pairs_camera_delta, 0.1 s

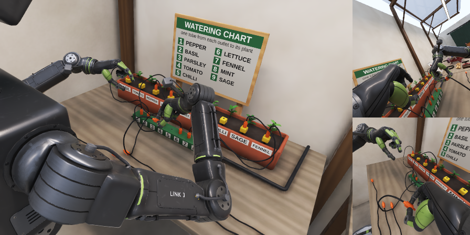R -68 18 849, -59 72 35, -11 -50 86, 5, tips 18 28 107, 19 51 109, 6 45 63, -11 42 56, -22 42 51. L -189 -131 909, 68 71 19, -72 60 33, 22, tips 15 -21 124, 16 -73 126, 7 -43 74, -10 -40 66, -22 -39 60. Base. Camera 664, 8 -83 -56

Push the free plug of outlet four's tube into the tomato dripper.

R: position x=-39 y=-34 z=+18 rotation rx=+1.0 ry=-6.2 rz=+1.3 grip=-5 thumb thumb_x=-1 thumb_y=+4 thumb_z=-3 index index_x=+3 index_y=-10 index_z=-7 middle middle_x=+0 middle_y=+0 middle_z=+0 ring ring_x=+0 ring_y=+0 ring_z=+0 little little_x=+1 little_y=+0 little_z=+0 | L: position x=+3 y=+8 z=-7 rotation rx=+0.1 ry=+0.0 rz=+0.0 grip=+1 thumb thumb_x=+0 thumb_y=+1 thumb_z=+1 index index_x=+0 index_y=+0 index_z=+0 middle middle_x=+0 middle_y=+0 middle_z=+0 ring ring_x=+0 ring_y=+0 ring_z=-1 little little_x=+1 little_y=+0 little_z=+0 | base forward=+0 left=+0 turn_left=+0.0
